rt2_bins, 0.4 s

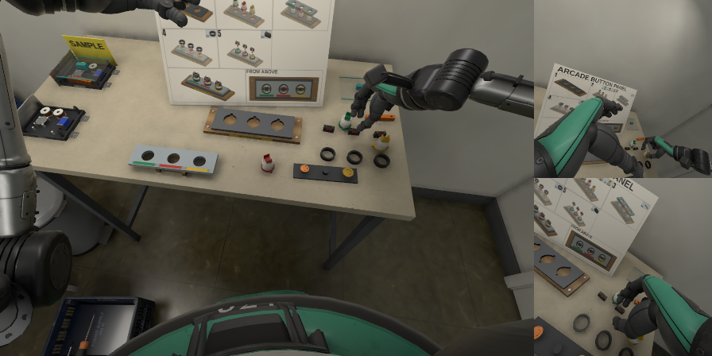R 476 -273 98, 3 18 -98, 99 -12 1, 24, tips 15 27 124, 23 66 125, 6 66 125, -10 40 66, -21 39 59. L 517 42 337, -20 -91 -36, -98 19 7, 96, tips 15 12 123, 21 -106 124, 4 -106 125, -13 -107 122, -28 -104 102. Base. Camera 106 -10 523, 50 -8 -86, -14 -99 1

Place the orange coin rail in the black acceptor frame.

0 128 128 128 128 128 128 192 128 128 128 128 128 128 128 128 128 128 128 128 128 128 128 128 128 128 128 128 128 0 128 128 128 128 128 128 128 128 128 128 128 128 128 128 128 125 125 120
